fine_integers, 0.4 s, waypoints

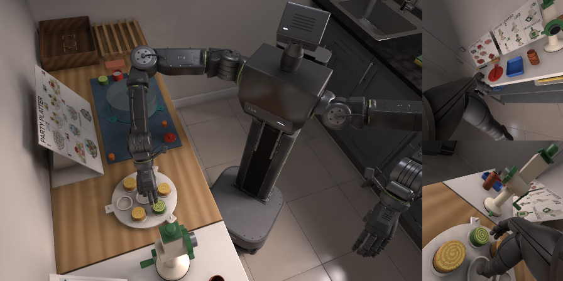R 539 -225 76, 1 0 -100, 70 72 0, 58, tips 13 4 105, 20 75 105, 6 74 106, -9 34 53, -18 33 49. L 418 402 311, 0 0 -100, -100 0 0, 81, tips 13 10 103, 18 -89 104, 3 -90 105, -11 -90 102, -24 -88 86. Base. Camera 919 171 1062, -56 -28 -78, -52 85 8
53882,-22503,7648,11805,29046,24,5789,1261,408,10469,2025,7474,10529,565,7441,10574,-868,3420,5307,-1771,3258,4900,41755,40152,31107,22187,-22191,1,8060,1261,1035,10330,1775,-8905,10425,334,-8954,10525,-1056,-9012,10210,-2368,-8788,8574,0,0,0

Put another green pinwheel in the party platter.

47972,-37280,9315,17777,25894,76,6002,1274,330,10465,2021,7507,10523,561,7487,10572,-867,3415,5539,-1749,3295,4900,41736,40056,31156,22203,-22205,-11,8060,1261,1035,10330,1775,-8905,10425,334,-8954,10525,-1056,-9012,10210,-2368,-8788,8574,4,19,3
